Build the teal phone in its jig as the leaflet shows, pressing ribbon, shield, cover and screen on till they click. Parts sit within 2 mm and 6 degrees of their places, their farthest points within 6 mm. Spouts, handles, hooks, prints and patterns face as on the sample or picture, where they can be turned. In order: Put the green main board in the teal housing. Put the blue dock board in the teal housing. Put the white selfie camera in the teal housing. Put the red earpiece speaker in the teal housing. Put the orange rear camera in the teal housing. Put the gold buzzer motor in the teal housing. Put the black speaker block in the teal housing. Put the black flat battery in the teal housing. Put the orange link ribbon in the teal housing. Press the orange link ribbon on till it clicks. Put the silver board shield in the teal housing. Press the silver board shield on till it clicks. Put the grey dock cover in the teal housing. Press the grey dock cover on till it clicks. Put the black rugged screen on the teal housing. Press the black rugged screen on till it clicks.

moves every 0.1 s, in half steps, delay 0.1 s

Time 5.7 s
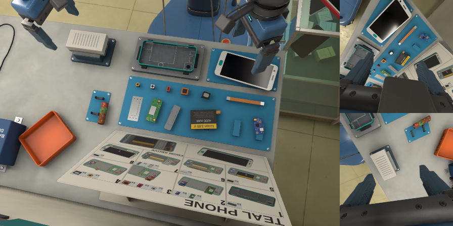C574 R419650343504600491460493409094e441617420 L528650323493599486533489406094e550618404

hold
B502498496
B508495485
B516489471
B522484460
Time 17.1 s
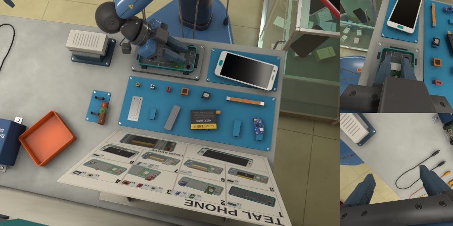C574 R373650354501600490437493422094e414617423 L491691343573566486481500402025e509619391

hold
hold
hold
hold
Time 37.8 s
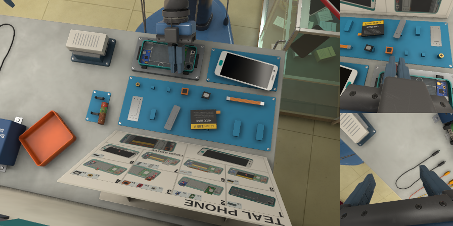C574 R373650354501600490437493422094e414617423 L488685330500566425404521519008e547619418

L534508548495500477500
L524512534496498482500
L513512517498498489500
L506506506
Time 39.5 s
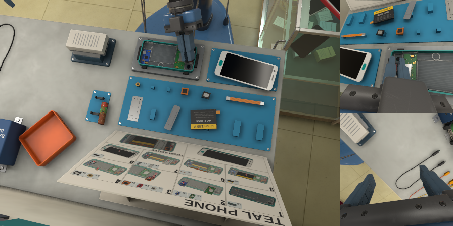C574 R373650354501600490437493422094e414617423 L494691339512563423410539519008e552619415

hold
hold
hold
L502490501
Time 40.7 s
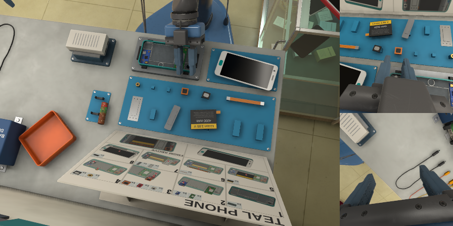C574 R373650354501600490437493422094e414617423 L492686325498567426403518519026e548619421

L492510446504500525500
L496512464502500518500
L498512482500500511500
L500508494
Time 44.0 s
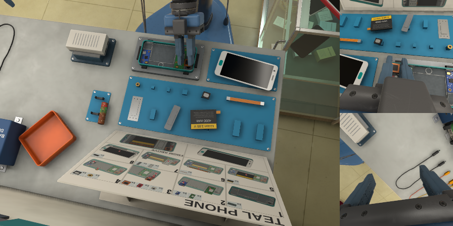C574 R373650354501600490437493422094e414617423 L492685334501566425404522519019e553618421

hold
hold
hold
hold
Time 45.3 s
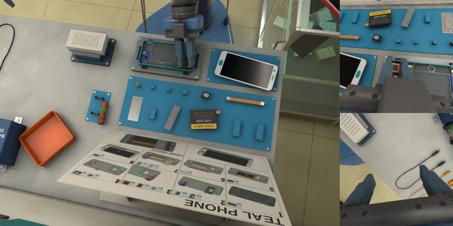C574 R373650354501600490437493422094e414617423 L493689334502569427405524520019e551618420

hold
L499502502500500500504
L499502502
hold
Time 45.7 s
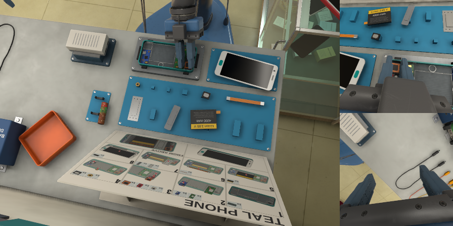C574 R373650354501600490437493422094e414617423 L493690334502569427405524520019e551618420

hold
hold
hold
hold
L500490500
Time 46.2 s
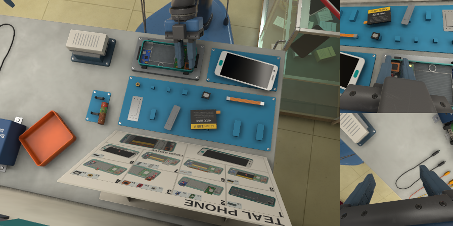C574 R373650354501600490437493422094e414617423 L493691334502569427405524520023e551618420

L496480499499500502496
L481480493501500504500
L462484486500500506500
L436486477500500511500
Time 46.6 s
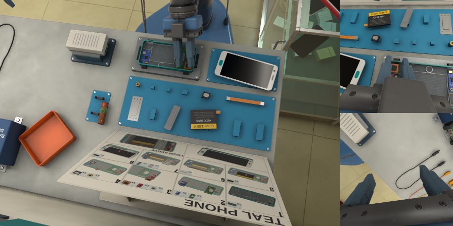C574 R373650354501600490437493422094e414617423 L492688334502569427405523520023e551618420

L415492470501500515500
L404496466500500517500
L406502466501500520500
L413508469502500518500
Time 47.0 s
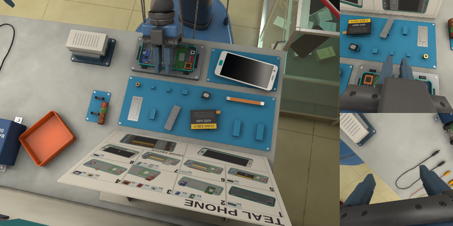C574 R373650354501600490437493422094e414617423 L474686327494569427403513520019e541621412

L425512473501500515500
L447514483500500511500
L471514492500500506500
L489510496
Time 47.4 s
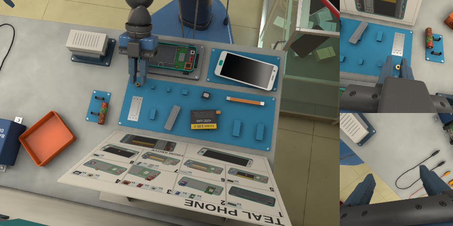C574 R373650354501600490437493422094e414617423 L457688322487568428402501519019e529622404

hold
hold
hold
L502504501499502502500
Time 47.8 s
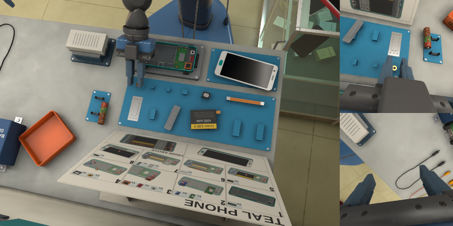C574 R373650354501600490437493422094e414617423 L456690321486568428402500519019e528622403

L500508500
L500510500
L500508500500500500497
hold
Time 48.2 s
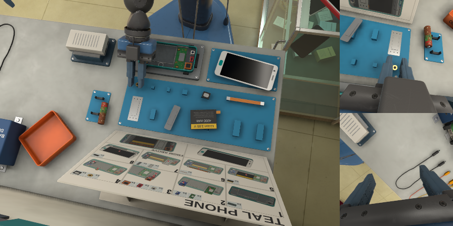C574 R373650354501600490437493422094e414617423 L456692321485568428402500520019e528622403

L500502500
L500502500500500500497
hold
L500500500500500500497
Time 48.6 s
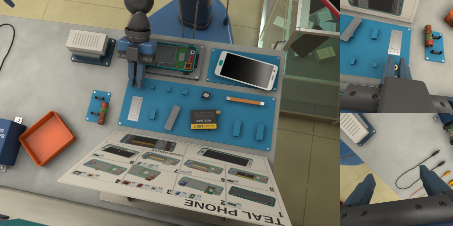C574 R373650354501600490437493422094e414617423 L456692321485568428402500520012e527622403

hold
hold
L502490501
L503480503
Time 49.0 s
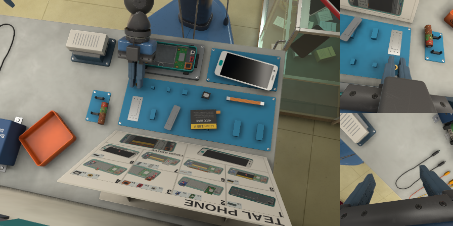C574 R373650354501600490437493422094e414617423 L456692321485568428402500520011e527622403

L509476510
L521476518
L540482536
L555486549
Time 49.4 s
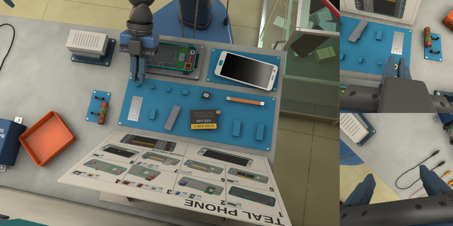C574 R373650354501600490437493422094e414617423 L459687324485568428402500520011e532622406

L560496551
L554504545500498500500
L537510532
L519512518
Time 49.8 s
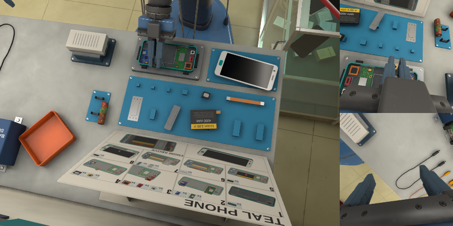C574 R374650354501600490437493422094e414617423 L472687335486568428402500519011e545621413

L507510505
L502504501
hold
hold
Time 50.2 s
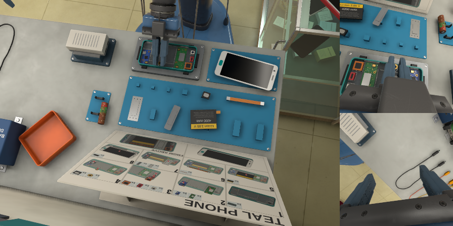C574 R373650354501600490437493422094e414617423 L473688336486568428402500519011e547620414

L499506502503500497500
L499514502505502493500
L499514502
L499510502
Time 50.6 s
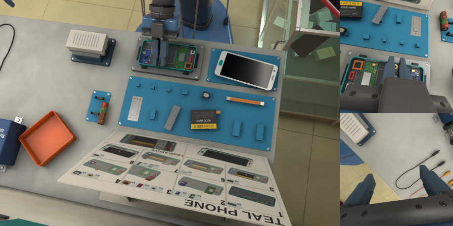C574 R373650354501600490437493422094e414617423 L473690336487569429402502520011e546620414

L500506500
L500504500500500500504
hold
hold
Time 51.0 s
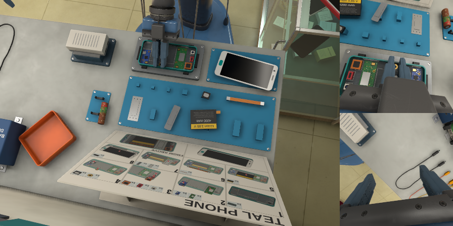C574 R373650354501600490437493422094e414617423 L473692336487570429402502520011e546620413

hold
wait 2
L500490500
L503480499500500500513
L513480492500502500500
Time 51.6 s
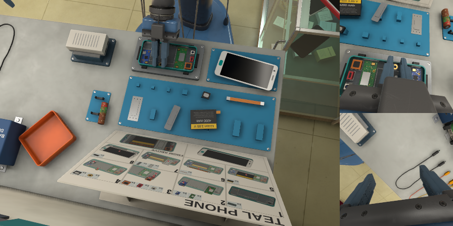C574 R373650354501600490437493422094e414617423 L473691336487570429402502520015e546620413

L526486482500504500500
L544488467499506502500
L559490455499508502500
L566494452499508502500
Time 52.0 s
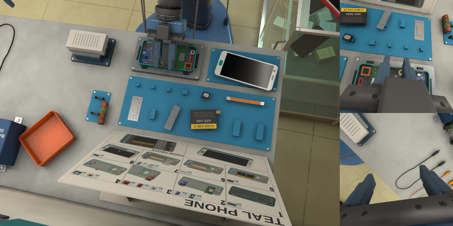C574 R373650354501600490437493422094e414617423 L478687332485570430403502523028e548619418

L564496451499510502500
L564500451497510501500
L563502450497508501500
L559506453498508499500
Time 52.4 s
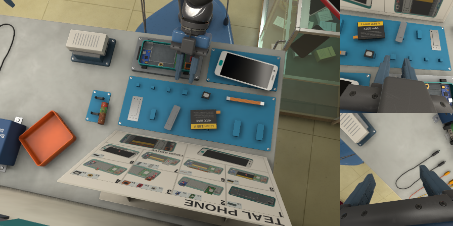C574 R373650354501600490437493422094e414617423 L491687323479570431404500529028e542618427

L553508458498508499500
L539510469497506501500
L523510483
L510506495500502500500
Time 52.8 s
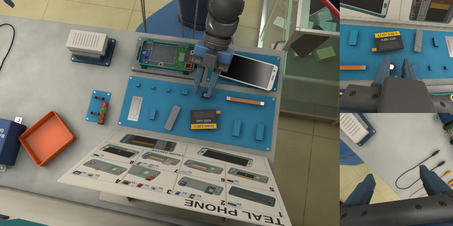C574 R373650354501600490437493422094e414617423 L504688312474568431406500535028e534620425

hold
L500500500
L500500500
hold
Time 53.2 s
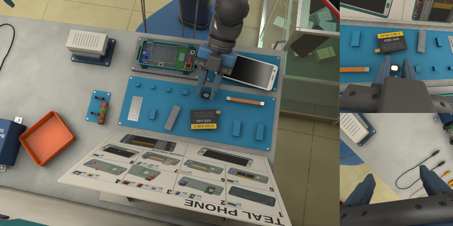C574 R373650354501600490437493422094e414617423 L505689311474568431407499536028e533620425

L500504500
L500508500499500497500
L500508500
L500508500498500499497
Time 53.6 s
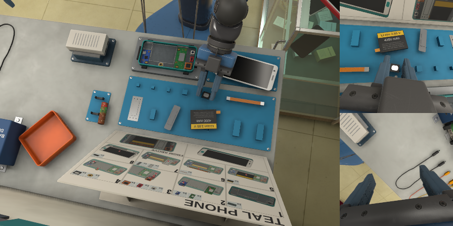C574 R373650354501600490437493422094e414617423 L505690311474568431407501536028e533620424

L500506500
L500504500
hold
L502500501502500501497
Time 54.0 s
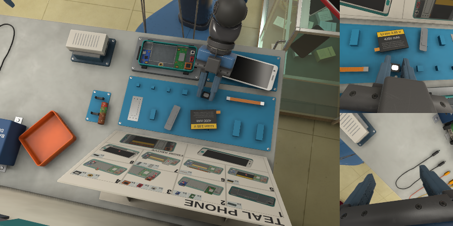C574 R373650354501600490437493422094e414617423 L505692311474567431407501536025e533620424

hold
L500500500500500500497
L499500502
hold
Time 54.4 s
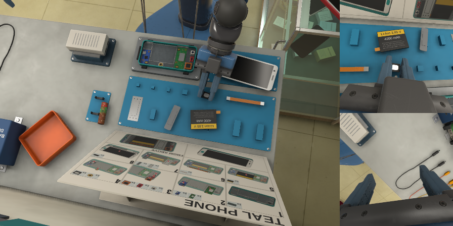C574 R373650354501600490437493422094e414617423 L505692311474568431407501536020e533620424

hold
hold
L500490500
L497480501
L488478510499498502500
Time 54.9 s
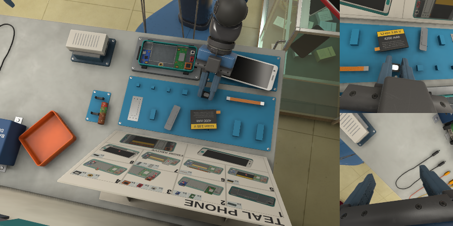C574 R373650354501600490437493422094e414617423 L505691311474568431407501536020e533620424

L474482525501498504500
L457484544503496510500
L440484559504492512500
L432488565503492514500
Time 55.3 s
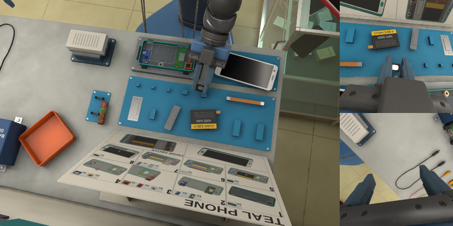C574 R373650354501600490437493422094e414617423 L500687317473567431406497534020e537619429

L431492567503492514500
L431496567503492514500
L431498567503492514500
L430500564505492515500
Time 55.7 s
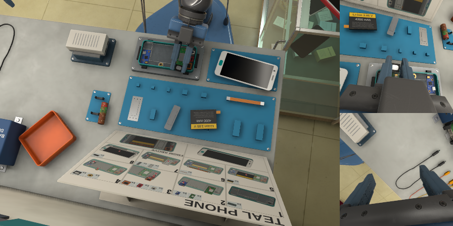C574 R373650354501600490437493422094e414617423 L487685330472567431405489528020e550617428

L432502565505492515500
L435506562503492514500
L442510554504494512500
L459510538504496508500
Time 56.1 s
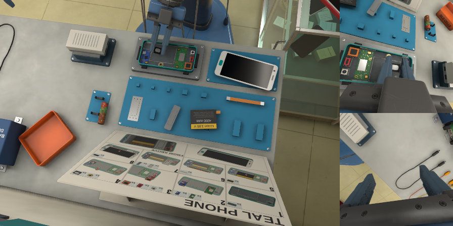C574 R373650354501600490437493422094e414617423 L470685346469565431405477521020e557617417

L477510523502498505500
L492506512
L497502503
hold
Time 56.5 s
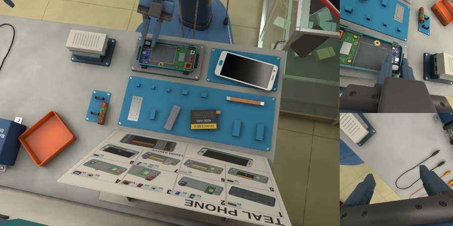C574 R373650354501600490437493422094e414617423 L464687351467565431406473519020e555618411

hold
L500508500501500498500
L498514499500500494500
L498514499
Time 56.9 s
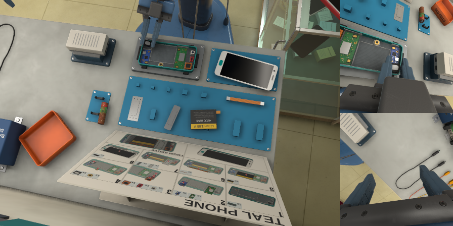C574 R373650354501600490437493422094e414617423 L464688351468565432406473519020e554619411

L500510500
L502506501
L502504501500500500504
hold
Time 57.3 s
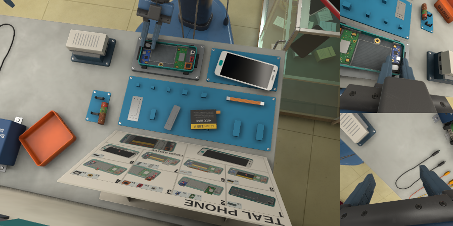C574 R373650354501600490437493422094e414617423 L464690351469566432405475519020e553619411

hold
hold
hold
hold
L500490500
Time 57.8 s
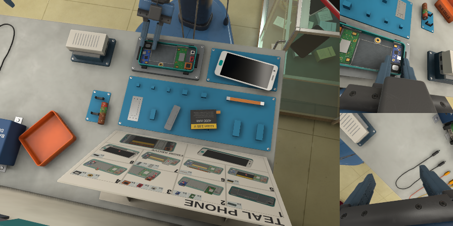C574 R373650354501600490437493422094e414617423 L464691351469566432405475519024e553619411

L503480499500500500540
L512482485501498498540
L522488468499496496540
L537488445498494495540
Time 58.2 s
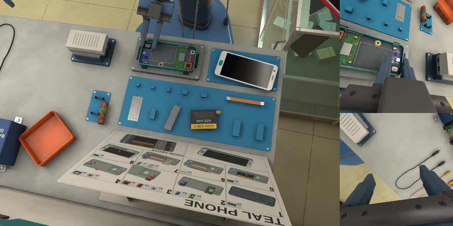C574 R373650354501600490437493422094e414617423 L465688351469566432405475519024e554619412

L550490427498492493540
L556492420497492490529
L555494418498492489500
L555496418498492489500
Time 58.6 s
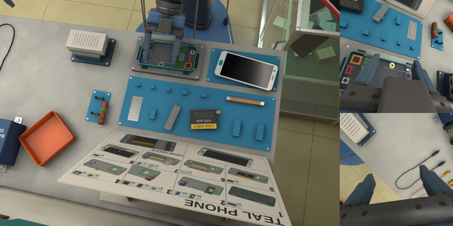C574 R373650354501600490437493422094e414617423 L475686336477567430403481514077e551619419

L555498418497492490500
L555500418497492490500
L558502417498490489500
L558502417498490489500
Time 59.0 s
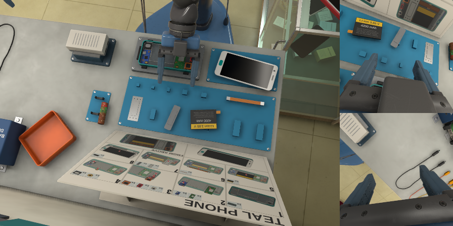C574 R373650354501600490437493422094e414617423 L485686320485567428401488509078e542620420

L555506418498492489500
L550508425497492490500
L545510433496492492500
L532512452498494493500
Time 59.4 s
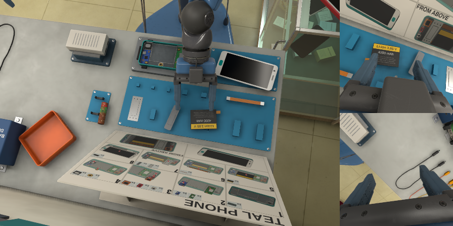C574 R373650354501600490437493422094e414617423 L499687300496567426400496503078e533622412

L518510473
L508506490
hold
hold
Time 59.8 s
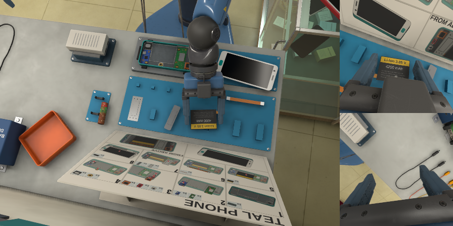C574 R373650354501600490437493422094e414617423 L503689293499566425400499500078e530622407

hold
hold
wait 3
L498502499
L498508499499500497500
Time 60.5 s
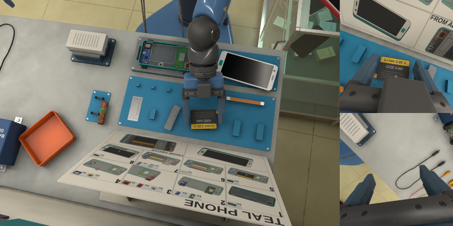C574 R373650354501600490437493422094e414617423 L503689293500566425400499500078e530622407

L500510500
L500510500500500500497
hold
L502504501
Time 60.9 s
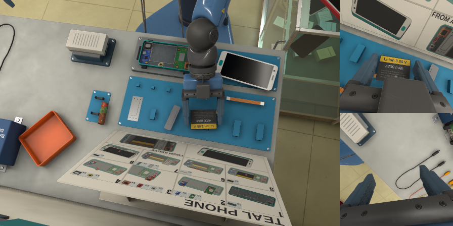C574 R373650354501600490437493422094e414617423 L503691293500566425400500500078e530622406

L502502501
L500500500500500500497
hold
L500500500500500500497
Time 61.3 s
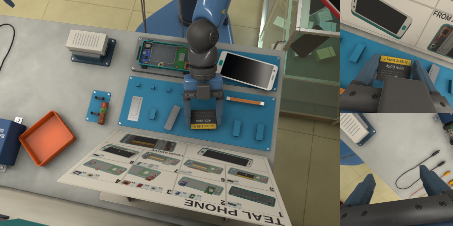C574 R373650354501600490437493422094e414617423 L503692293500566425400500500071e530622405

hold
hold
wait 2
L500490500
L499480504
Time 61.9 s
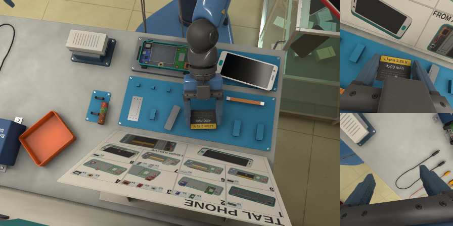C574 R373650354501600490437493422094e414617423 L503692293500566425400500500070e530622405

L492478516
L482482532500504500500
L467484556499506502500
L458484576499508502500
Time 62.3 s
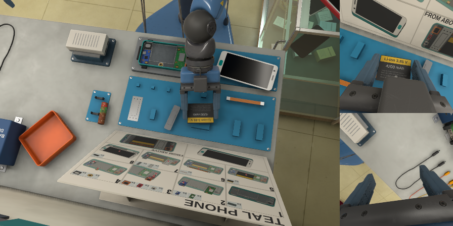C574 R373650354501600490437493422094e414617423 L500687297499566425400500502070e532622409

L453488583499510502500
L453492583501510503500
L452496585501510503500
L451498584499510502500
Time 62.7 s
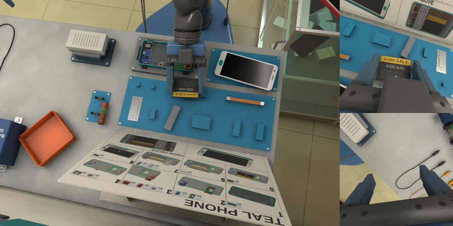C574 R373650354501600490437493422094e414617423 L490685316493566425400499508070e540621419

L451502584499510502500
L451504584501510503500
L455506577501508503500
L460508569501508503500
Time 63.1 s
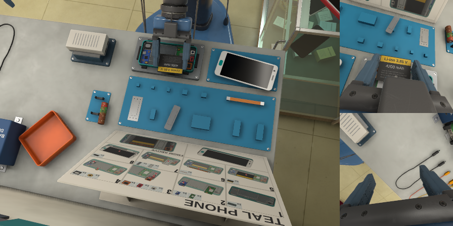C574 R373650354501600490437493422094e414617423 L480685334487566426401498515070e550619419

L471510551
L481510529502504501500
L490506511
hold
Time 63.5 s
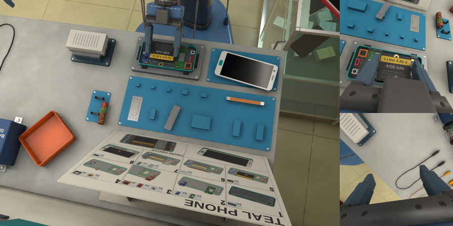C574 R373650354501600490437493422094e414617423 L475687344484566427402497519070e553619414

L499500502
hold
hold
L500508500497502497500
L500516500496502492500
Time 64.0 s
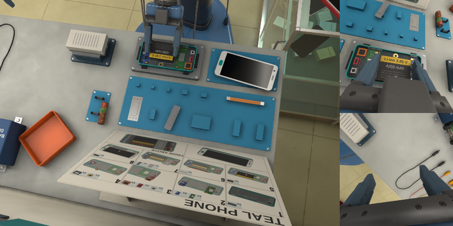C574 R373650354501600490437493422094e414617423 L475688344484567427402497519070e553619414

L500516500
L500510500
L500506500
L499504502500500500504
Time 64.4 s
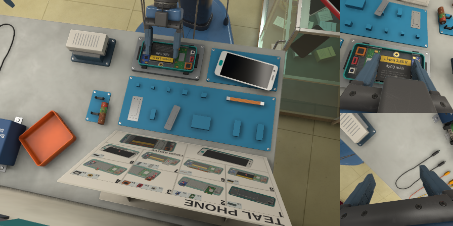C574 R373650354501600490437493422094e414617423 L475691344485566426402500520070e552619413

hold
hold
hold
hold
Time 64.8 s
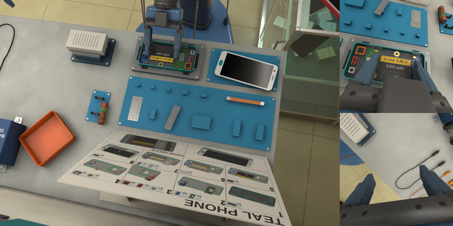C574 R373650354501600490437493422094e414617423 L474691344485566426402500520074e551619412

hold
L500490500
L503482497500500500460
L512482485500508500460
L521486471500518500460
